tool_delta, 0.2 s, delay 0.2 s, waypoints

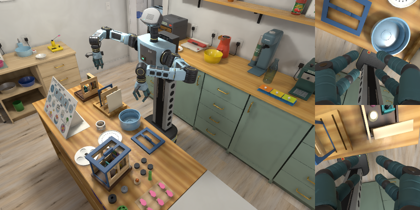R -461 816 1485, -1 100 1, -55 -1 84, 27, tips 19 -22 131, 19 22 131, -19 21 131, -19 -21 131. L -79 821 1076, -1 100 0, -93 -1 37, 28, tips 19 22 131, 19 -22 131, -19 -22 131, -19 22 131. Base. Camera 1100, 2 63 77, 100 -4 0

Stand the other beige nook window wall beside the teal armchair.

R500501500501500500501t500500500i500501500m500500500r500500500 L500501500501500500501t500500500i500500500m500500500r500501500 B497511500
